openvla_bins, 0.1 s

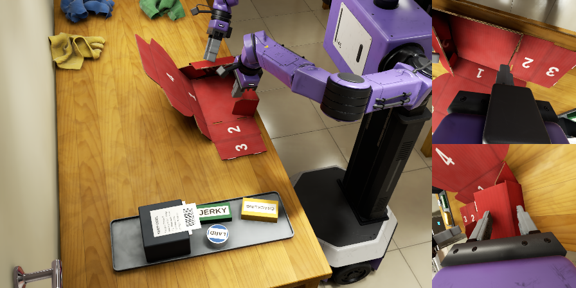R -21 -293 1562, -27 94 19, -20 -25 95, 54. L 64 -156 1414, -22 50 84, 25 86 -44, 0. Base. Camera 1028, 0 -69 -73

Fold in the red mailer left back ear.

128 128 128 128 128 128 145 123 146 117 148 122 133 1 128 128 128
